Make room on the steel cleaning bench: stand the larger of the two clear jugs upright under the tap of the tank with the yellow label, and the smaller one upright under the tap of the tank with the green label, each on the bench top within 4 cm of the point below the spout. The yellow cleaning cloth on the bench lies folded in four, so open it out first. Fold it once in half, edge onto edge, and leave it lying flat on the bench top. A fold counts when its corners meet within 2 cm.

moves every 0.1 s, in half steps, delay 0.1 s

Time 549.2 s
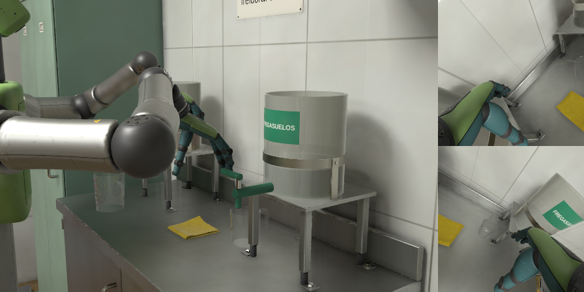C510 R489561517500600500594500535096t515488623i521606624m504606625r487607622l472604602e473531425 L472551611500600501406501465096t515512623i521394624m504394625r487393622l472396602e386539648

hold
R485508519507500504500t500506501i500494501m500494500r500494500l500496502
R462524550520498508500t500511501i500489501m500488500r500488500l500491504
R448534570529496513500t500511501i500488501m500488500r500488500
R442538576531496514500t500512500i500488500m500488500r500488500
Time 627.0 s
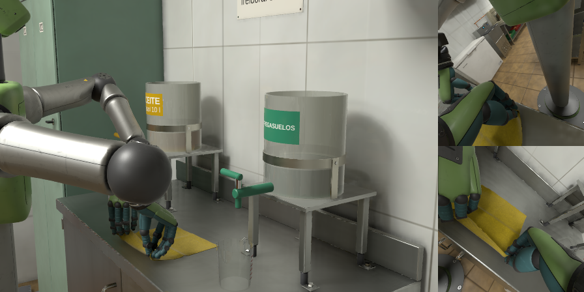C510 R459611516483598494576517563000t514541625i521550626m504548626r488547622l473549609e471540422 L431611550490600499513502599000t514460625i521449626m503451627r487451623l472451609e405521637

hold
L502500501
R504494502 L505496503e500492500
R515474510499498502500e506476510 L514480512501500498500e492486503
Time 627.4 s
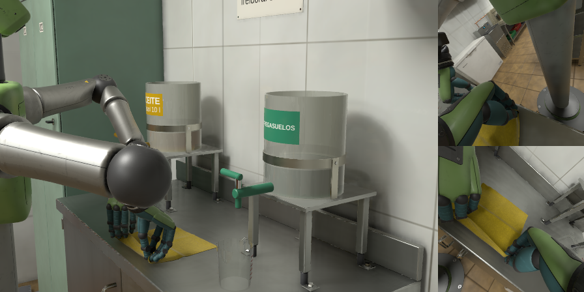C510 R459611516484598494576517563000t514541625i521550626m504548626r488547622l473549609e471541422 L430611550490599499513502599000t514460625i521449626m503451627r487451623l472451609e406522637

R527456521e510462516 L526464520502500496500e485482508
R534448527498496499500 L532458526500500496500e482480509
R537452528498496499500 L534462527500502496500
R541460533497496501500 L537466528503502495500
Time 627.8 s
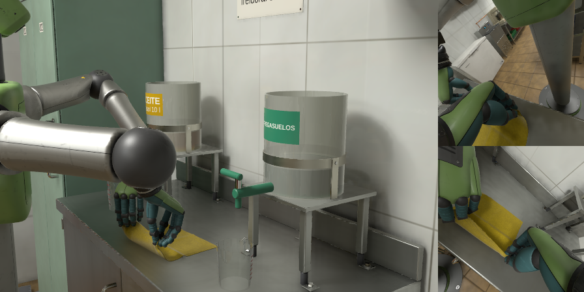C510 R464602520484598492575517564000t514541625i521550626m504548626r488547622l473549609e473535425 L436604554493600500513501599000t514460625i521449626m503451627r487451623l472451609e403519638

R547466536497494501500 L540472532503502495500
R547476536497494501500 L541482533503502495500
R547486536497494501500 L541490533504500493500e497496501
R549500537497494501500 L541500533502500492500e501500498
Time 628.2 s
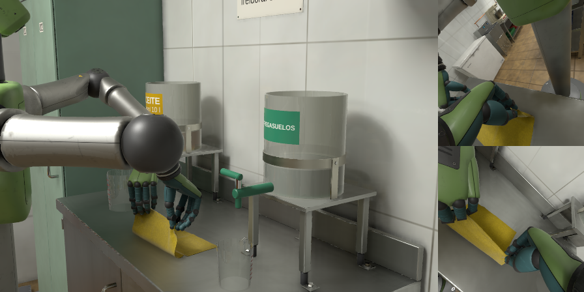C510 R474596528483598489572520567000t514541625i521550626m504548626r488547622l473549609e475531431 L445599561497600502515499599000t514460625i521449626m503451627r487451623l472451609e401518639

R547512536498496499500 L541510530502502492500
R545524535498496499500 L542520531504502493500
R543532534496494500500 L541526530503502495500
R541540530496494500500 L537532528501502494500
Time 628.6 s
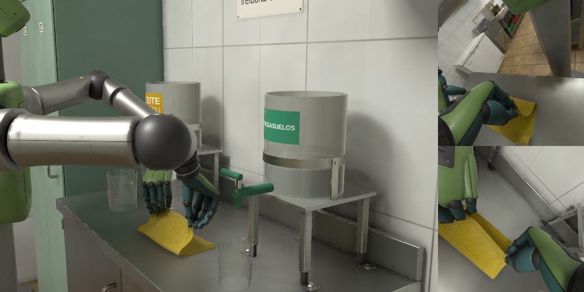C510 R484599535483598486569521569000t514541625i521550626m504548626r488547622l473549609e478531439 L454602568502600504516496599000t514460625i521449626m503451627r487452622l472451609e402519639

R537548528e507518538 L534538527501502494500e512520495
R531552523500498500500 L529544522503500495500e515518492
R525552517500498500500 L525546517503500495500
R513534509 L513528509
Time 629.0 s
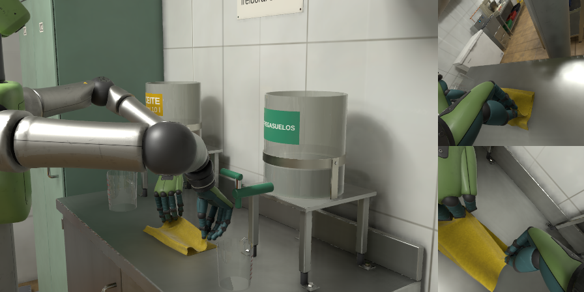C510 R492610541483597484567523571000t514541625i521550626m504548626r488547622l473549609e479536448 L462611573506600505517494598000t514460625i521449626m503451627r487452622l472451609e405524638

L504508505
R500500500 L500500500
hold
R500494500 L498496499501502503500
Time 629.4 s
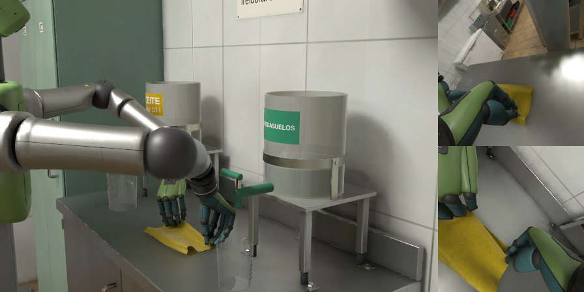C510 R493613542483597484567523571000t514541625i521550626m504548626r488547622l473549609e480538450 L463613574507600505517493598000t514460625i521449626m503451627r487452622l472451609e406527638

R493468496496500498500 L491474495503508506500
R484440492493500496500 L483450489504514509500
R474436484495502497500 L473446482503514511500e505466491
R466444475 L470452475502508510500e502466492
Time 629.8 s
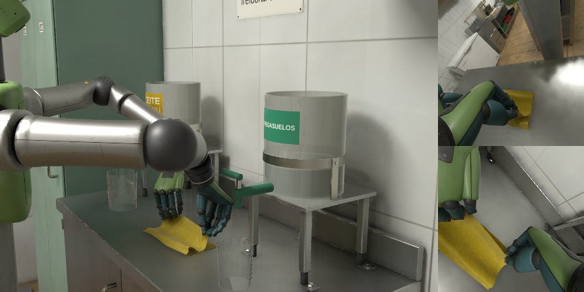C510 R491604541485597481568524570000t514541625i521550626m504548626r488547622l473549609e480535449 L460606573503600507524492597000t514460625i521449626m503451627r487453622l472451609e406524637

R457456466500504500500 L464464470500502509500e494474499
R447466459503504499500 L457472466497496505500e486480506
R444480455504504500500 L453482464495494504500e485486508
R444494453504504502500 L453492464495492504500e487492507
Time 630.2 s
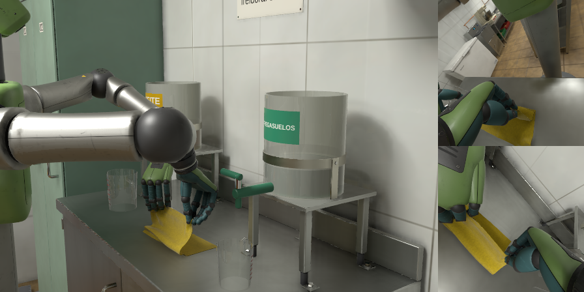C510 R481596533486598483570522568000t514541625i521550626m504548626r488547622l473549609e478529441 L452598566498600506525494597000t514460625i521449626m503451627r487453622l472451609e405518636

R445510453504506500500 L453508464497492505500e493498505
R446522456504506500500 L454520467497494505500e499504502
R450532458504504502500 L457528466495494504500e502508501
R453540460504504502500 L459534470496494503500
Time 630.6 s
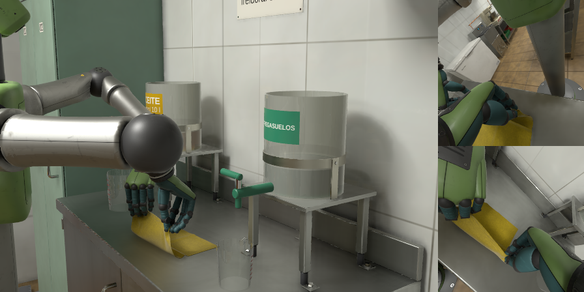C510 R468598523485598488572520566000t514541625i521550626m504548626r488547622l473549609e475530431 L441600558494600504520498598000t514460625i521449626m503451627r487452622l472451609e404517637

R458552464503504499500e489528474 L464544474498494504500
R466556471503502499500 L471548478498496504500
R483536485 L483532489
R496514495
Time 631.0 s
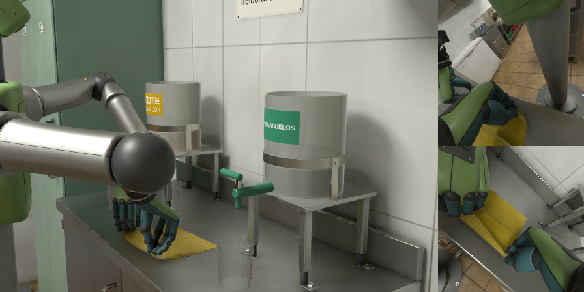C510 R460609516484598490574518565000t514541625i521550626m504548626r488547622l473549609e473537425 L434609552492600501517500599000t514460625i521449626m503451627r487451623l472451609e406520637

hold
R503500499
R506496501 L505500503
R520480513497500501500 L518488514501500498500
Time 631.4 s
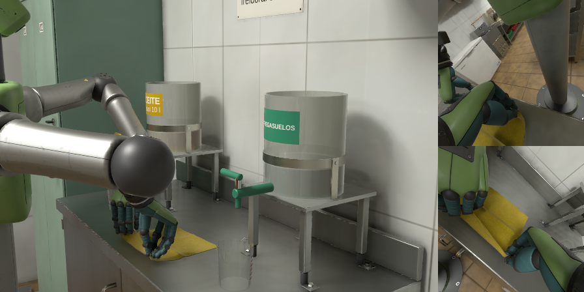C510 R459609516484598490574518565000t514541625i521550626m504548626r488547622l473549609e472538424 L433609552492600501517500599000t514460625i521449626m503451627r487451623l472451609e406521637

R536464526 L530478525502502496500
R546460533496498500500 L536474530503504495500e491488504
R550466535496496500500 L538474531504506497500e495486502
R550474538495494502500 L538482531504506497500e498492499
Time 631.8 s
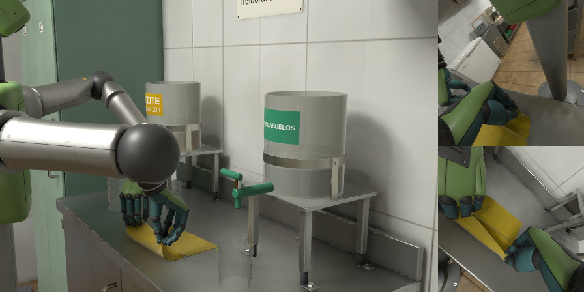C510 R466604521484598488573520565000t514541625i521550626m504548626r488547622l473549609e474534428 L439606556494600503519499598000t514460625i521449626m503451627r487451623l472451609e404520637

R553480541495494502500 L540488532505506496500e501498498
R552492543496496500500 L540496532505506496500e504502497
R552502543496496500500 L540504532504506497500e507506495
R553514541496494500500 L540512532504506497500e510510494
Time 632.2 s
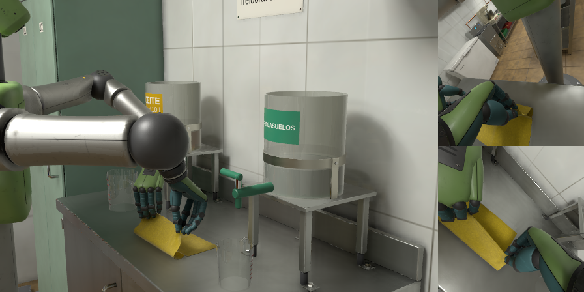C510 R477600530484597484571523567000t514541625i521550626m504548626r488547622l473549609e477531436 L449603564497600506524495597000t514460625i521449626m503451627r487452622l472451609e405519637

R549522539496494500500 L538520531503506495500e513512493
R545532535496496500500 L535524527503506495500
R541538533496496498500 L534528527504504497500
R539544529 L534532525504504497500
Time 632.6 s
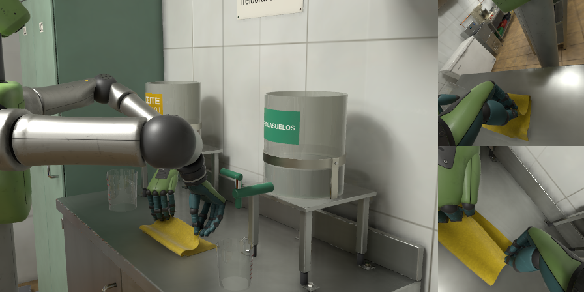C510 R488606538484596479568526568000t514541625i521550626m504548626r488547622l473549609e479533446 L457608570500600508528492596000t514460625i521449626m503451627r487452622l472451609e407522636

R534544527498498499500 L531532523
R519530515 L518522514
R506510505
hold
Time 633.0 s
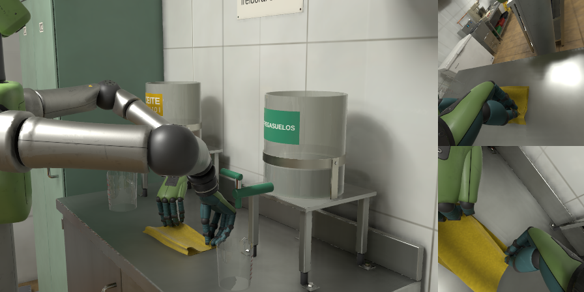C510 R494613542484596478567527569000t514541625i521550626m504548626r488547622l473549609e480538453 L462613574501600509529491595000t514460625i521449626m503451627r487453622l472451609e410527634

hold
R505502507
R509504514e501496516
R506502510
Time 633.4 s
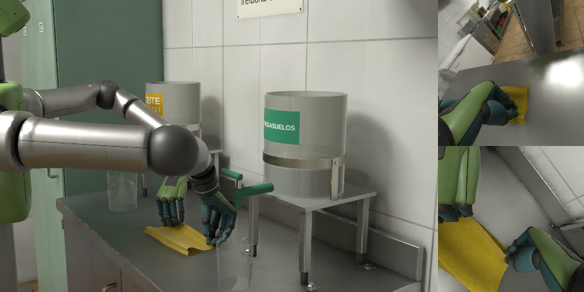C510 R494613543485596478567526569000t514541625i521550626m504548626r488547622l473549609e480538454 L462613574502600510529490595000t514460625i521449626m503451627r487453622l472451609e410527634

R503500504
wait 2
Lt503480492m501507496
Rt502512495i499495498m500499498r500504500l499504500 Lt502486494i500506497m501502497r500496500l500496501
Rt501499499i500505500m500508499r500512500l499509500 Lt501500498i500495500m500493499r499487501l499490501
